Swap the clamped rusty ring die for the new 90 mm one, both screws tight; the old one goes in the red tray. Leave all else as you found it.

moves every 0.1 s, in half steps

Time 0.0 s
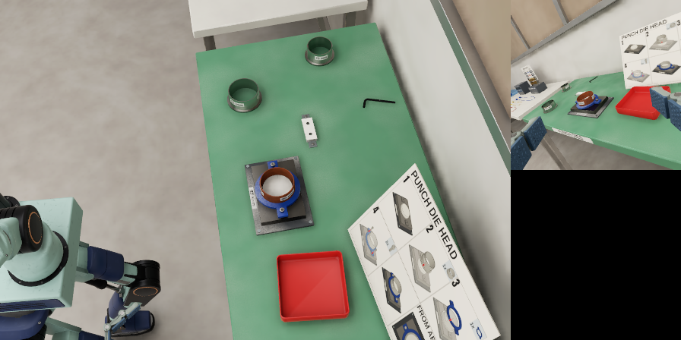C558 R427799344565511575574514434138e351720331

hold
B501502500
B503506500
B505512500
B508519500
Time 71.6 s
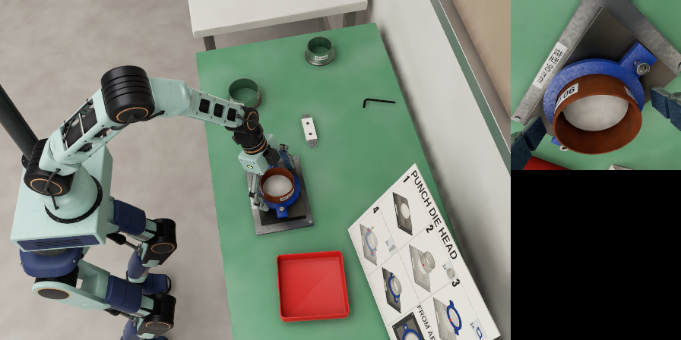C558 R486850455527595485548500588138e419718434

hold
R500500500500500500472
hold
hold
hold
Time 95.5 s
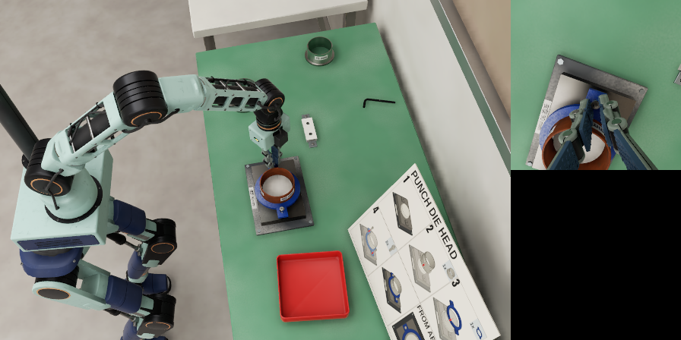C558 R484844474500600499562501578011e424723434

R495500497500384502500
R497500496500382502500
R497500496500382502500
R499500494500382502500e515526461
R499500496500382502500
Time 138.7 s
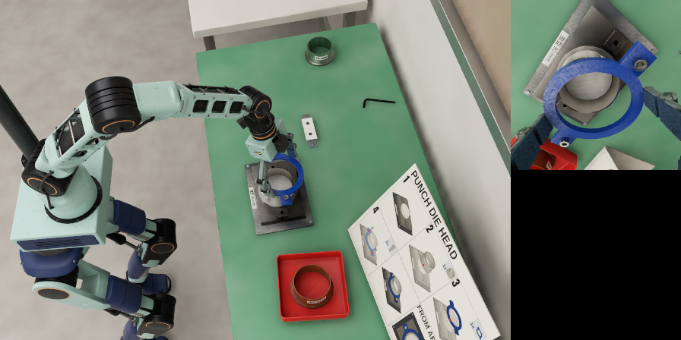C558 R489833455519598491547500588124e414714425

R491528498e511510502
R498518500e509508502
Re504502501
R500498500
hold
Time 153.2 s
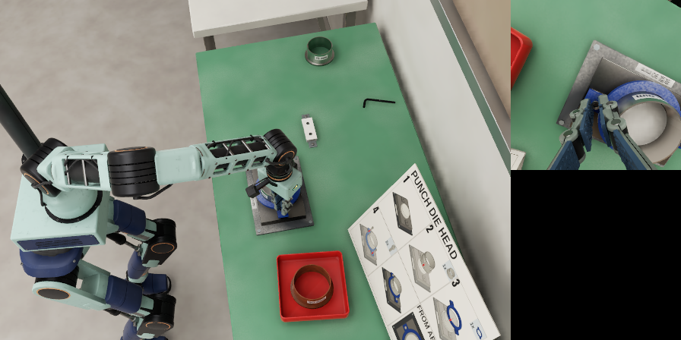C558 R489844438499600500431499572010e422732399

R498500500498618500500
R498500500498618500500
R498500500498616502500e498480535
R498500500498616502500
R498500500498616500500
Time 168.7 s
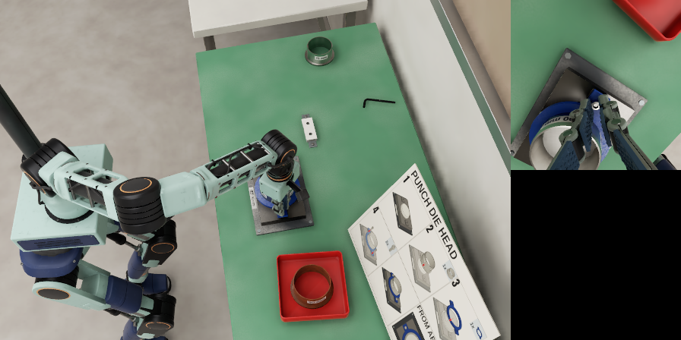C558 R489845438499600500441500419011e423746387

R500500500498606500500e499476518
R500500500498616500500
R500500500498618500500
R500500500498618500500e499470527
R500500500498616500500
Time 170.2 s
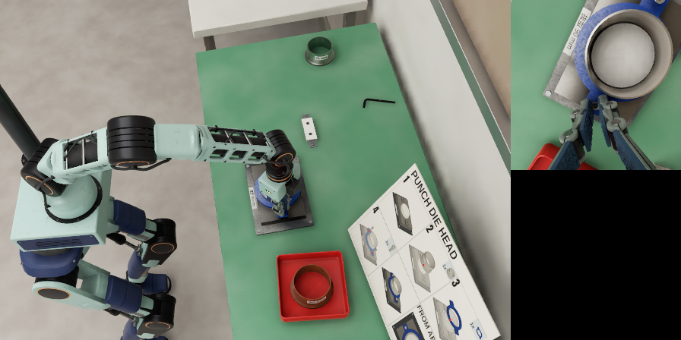C558 R489845437499600500565501576010e422725412

R500498502500536500500
hold
hold
R500498502500514500500
R500498502500530500500
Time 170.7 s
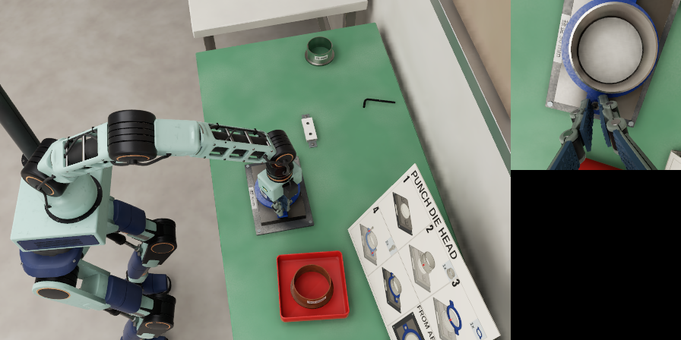C558 R489845437499600500579501561010e422724414

R500498502498548500500
R500498502498560500500
R500498502500566500500e497494519
R500498502500568500500
R500498502500568500500
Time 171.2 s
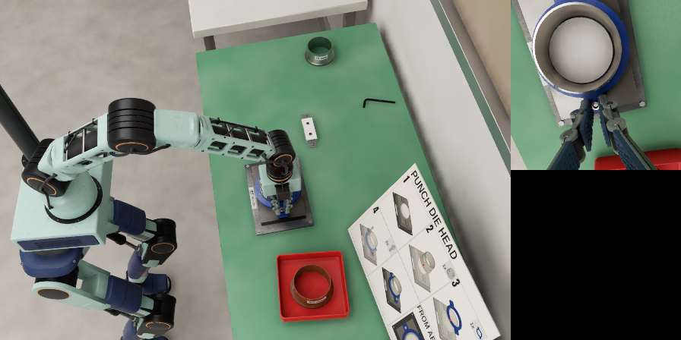C558 R489845437499600500599501510010e422723419

R500498502498568500500
R500498502498566500500e500494520
R500498502500566500500
R500498502500566500500
R500498502500568500500
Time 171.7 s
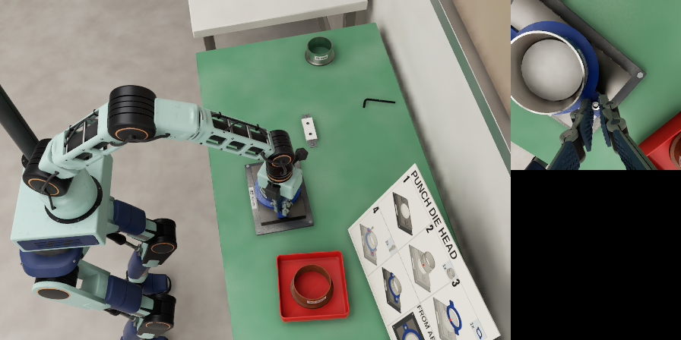C558 R489845437499600500586501448010e422721425

R500498502498568500500
R500498502498566500500
R500498502500552500500e498496513
R500498502500538498500
R500498502500520498500
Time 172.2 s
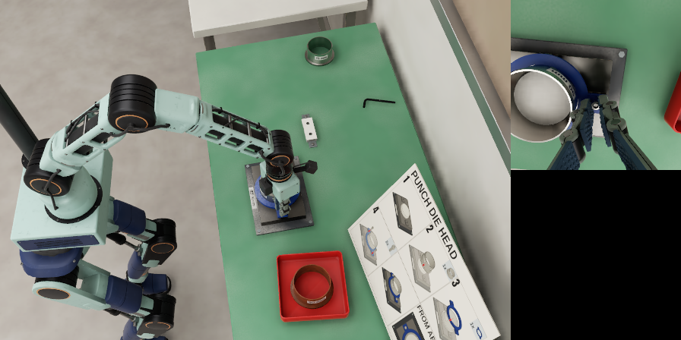C558 R489845437499600500550501413010e422720430

hold
R500498502500500500500
hold
R500498502500494500510
R500498502500474500505
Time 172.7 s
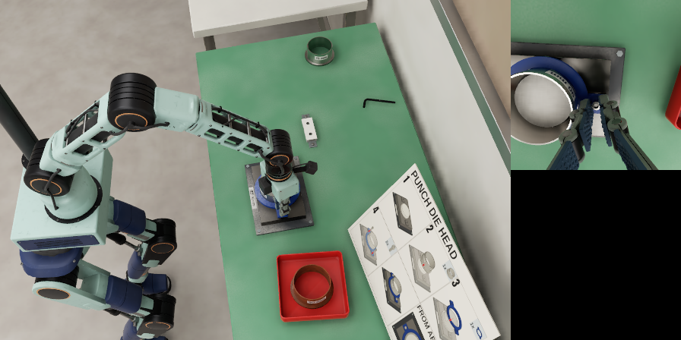C558 R489845438499600500549500413016e422720431

R500500502500450500500
R500502498500420500500
R500500498502396500500e500508459
R500500498502388502500
R500500498500386500500
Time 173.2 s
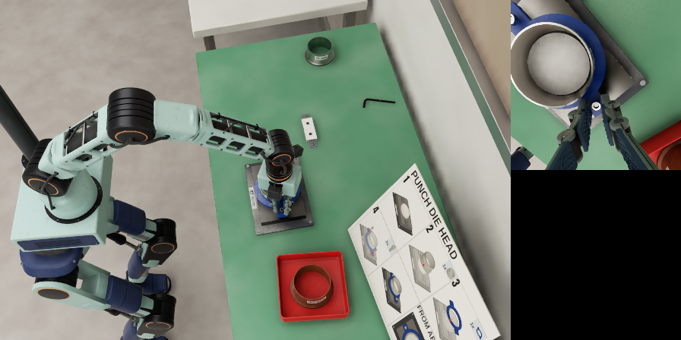C558 R489845438499600500598501480016e422722423

R500500500500384500500e500510459
R500500500502384500500
R502500498502388500500
R500502500502388500500
R498500500500386500500e502518459
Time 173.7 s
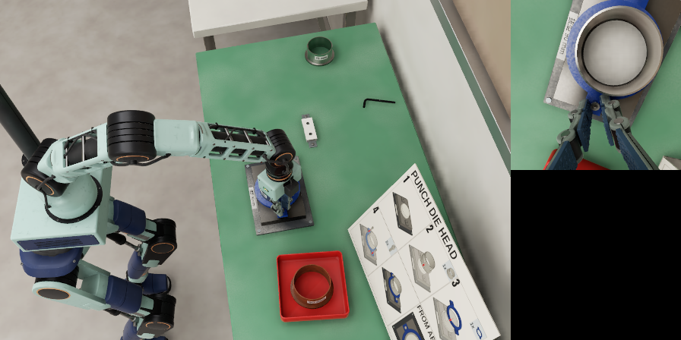C558 R489845438499600500562500578015e422725413

R500500498500388500500
R500500500502412500500
R500500500500436502484
R500500500500466500500
hold
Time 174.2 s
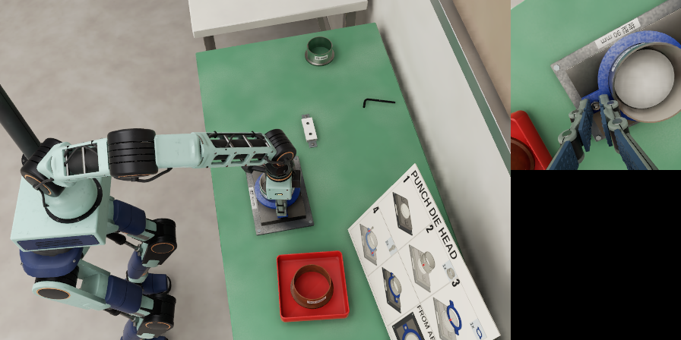C558 R489845438499600500505500600012e422728406

R500500500500500500500
hold
hold
hold
hold
R500500500500514500500
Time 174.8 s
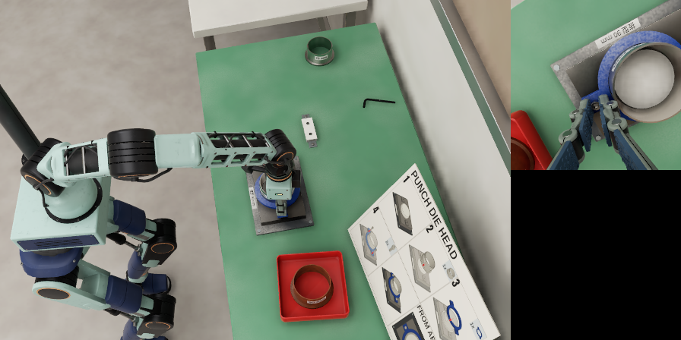C558 R489845438499600500507500600012e422728406

R500500500500532500500
R500500500500550500500
R500500500500560500500e501494516
R500500500498548500500
R500500500500530500500
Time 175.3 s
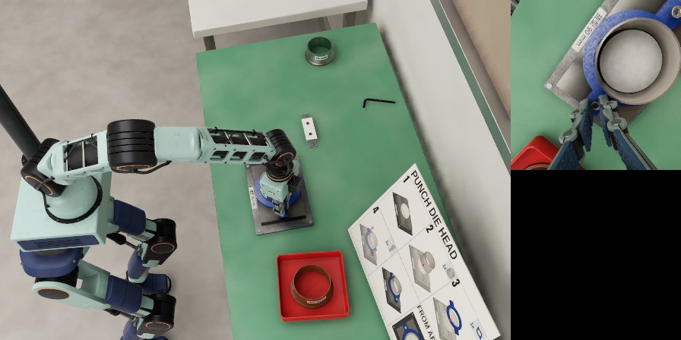C558 R489845438499600500548501588011e422726410

R500500500500524500500
R500500500500522500500
R500500500498522500500
R500500500500524500500
R500500500500540500500
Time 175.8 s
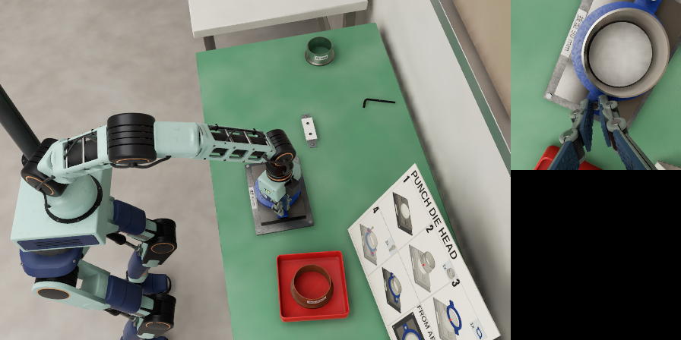C558 R489845438499600500567500574010e422725412

R500500500500556500500
R500500500500492500500
hold
hold
hold
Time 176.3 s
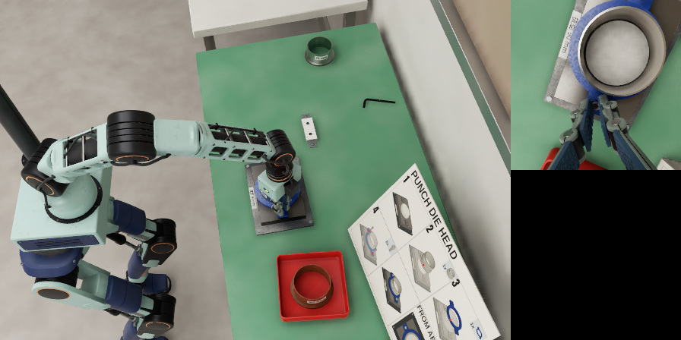C558 R489845438499600500569500573010e422725413

hold
R500500500500500500510
R500500500500500500505
hold
hold
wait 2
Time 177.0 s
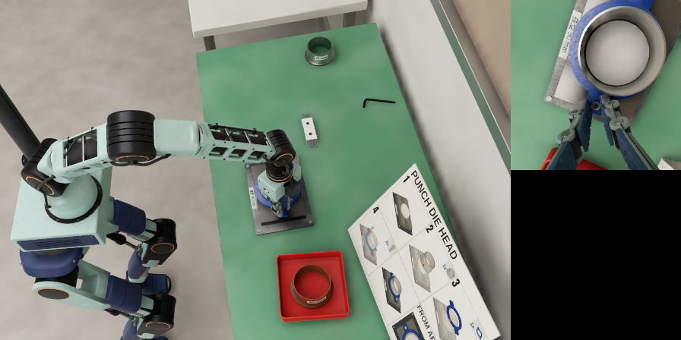C558 R489845438499600500569500573016e422725413

R500488500500486500500
R500474500500468500500
R500458500500450500500e484492481
R500448502500434500500e481492475
R498454511502420500500
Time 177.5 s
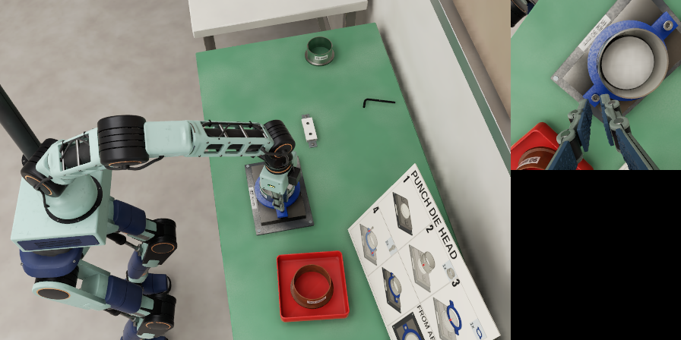C558 R489835438500600500531500595015e419723410

R496466521502410500505
R496484531500408500500
R493496540500406500500
R492500546500406500500e514518487
R492500546500406500500
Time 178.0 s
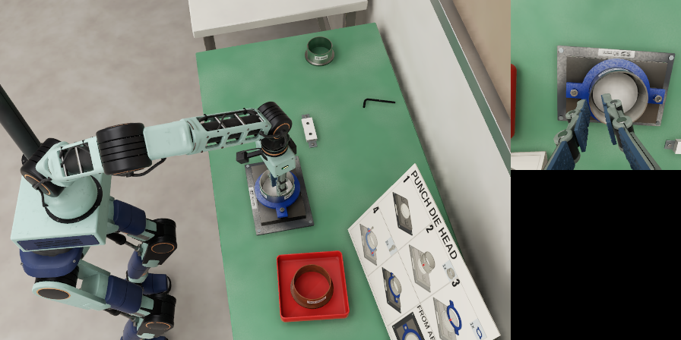C558 R487832448500600500445500583020e419724406

R492500544500404500500
R492500544502404500500
R492500544502406500500e517526493
R494502544500404500500e519530494
R494500544500406500500e520526498
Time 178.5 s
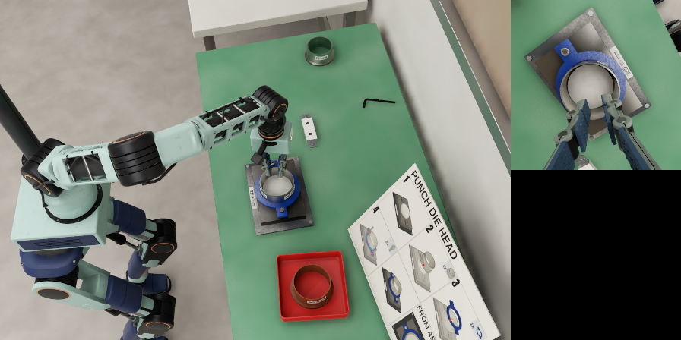C558 R485832460500600500400500506020e424731405

R492500546502406500500e518524501
R492502544502406500500e519526503
R492502542500406500500e519528505
R493506538500408498500e521530504
R496514531502410498500
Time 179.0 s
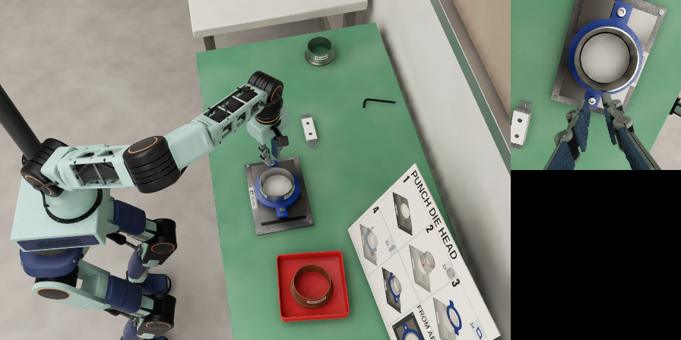C558 R483833472500600500433500426020e429738406

R498526521502414500500
R498536511500422500500
R498532502500440500500
R498524500500458500500e508526490
R500512498500478500500
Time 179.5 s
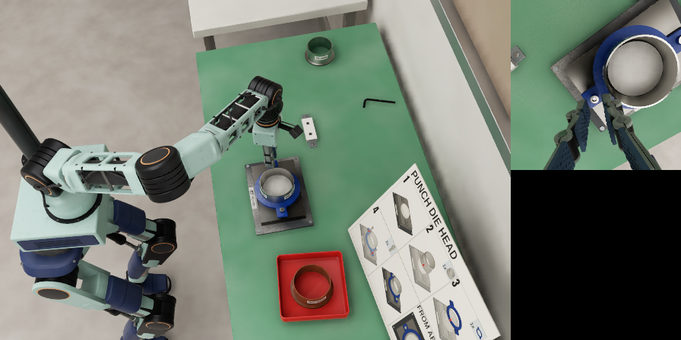C558 R483840474500600500482500402021e433746405

hold
R502500500
hold
hold
R504506499
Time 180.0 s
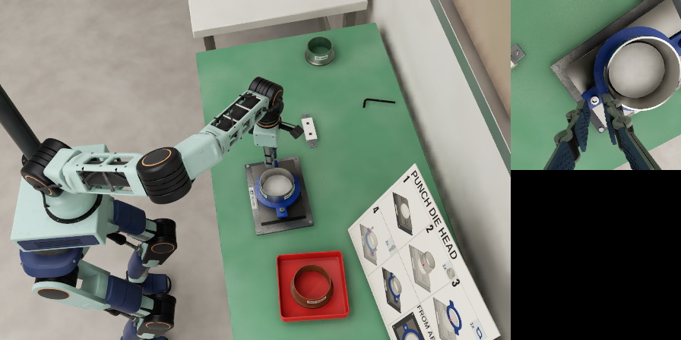C558 R483841474500600500485500401020e434747405

R504514501498500498500
R502518502
R500514500
R500508500
hold
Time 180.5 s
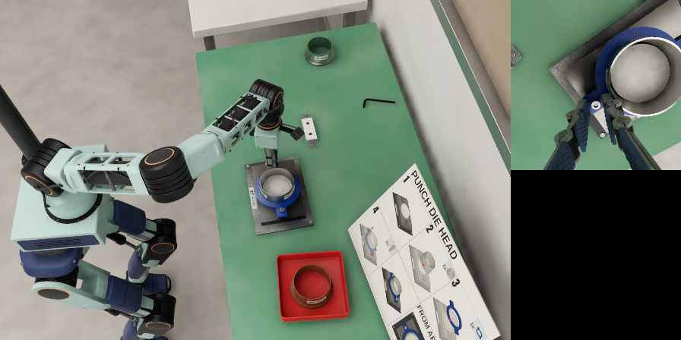C558 R483844474500600499485499401020e435748406

hold
R500500500502500500486
hold
R500500500500500500500
hold
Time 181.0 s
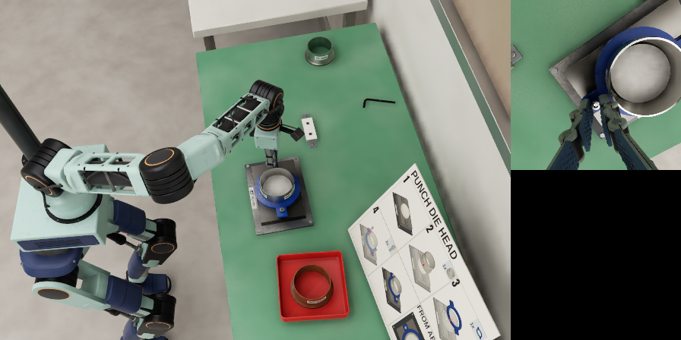C558 R483844474500600499485500401012e434748405

hold
hold
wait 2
R500500500500526500500
R500500500500554500500
R500500500500582500500e496482511
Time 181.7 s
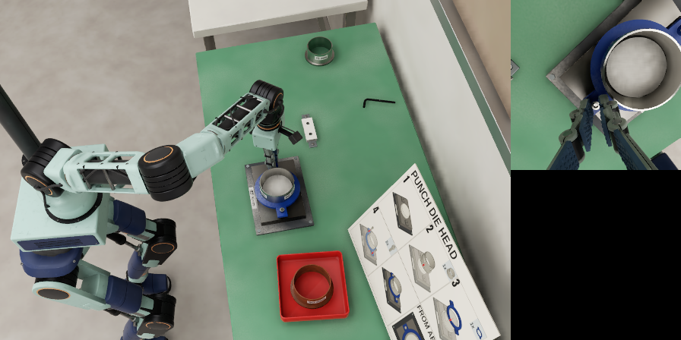C558 R483844474500600499465500406012e434747407

R500500500500604500500
R500500500500614500500e493472518
R500500500500616500500
R500500500500616500500e492472522
R500500500500616500500
